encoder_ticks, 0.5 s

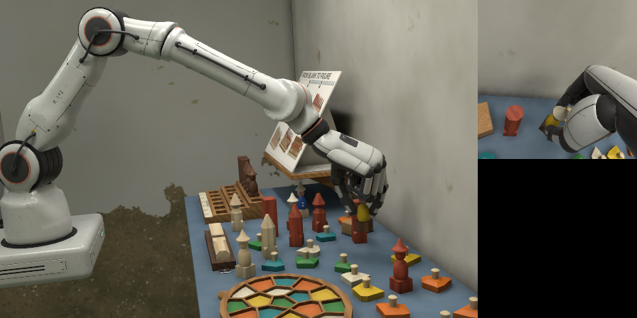R joints 17 33 87 3 24 0, 789 -172 105, 10 18 -98, 89 -45 1, 9, tips 21 46 176, 22 88 178, 10 64 89, -14 60 80, -31 60 72. Torso joints 461. Base. Camera 398 -1310 433, 11 98 -17, 99 -12 -8
2242,2422,3039,2085,2326,2045,9,21,46,176,22,88,178,10,64,89,-14,60,80,-31,60,72,461,0,0,2048

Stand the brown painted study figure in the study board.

2190,2395,3082,1609,2371,2678,0,22,58,173,23,76,174,10,64,89,-15,60,80,-31,60,72,461,0,0,2048
